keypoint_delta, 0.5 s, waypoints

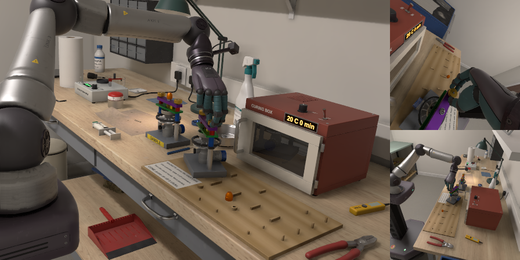R 66 295 996, 1 100 0, 38 -1 -93, 18, tips 14 29 124, 24 62 125, 6 62 125, -10 43 56, -22 42 51. Base. Camera 456, 2 31 95, 100 -7 0

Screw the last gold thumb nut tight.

R501500500494499513503500488t501495500i500507500m500507500r500498503l501498505
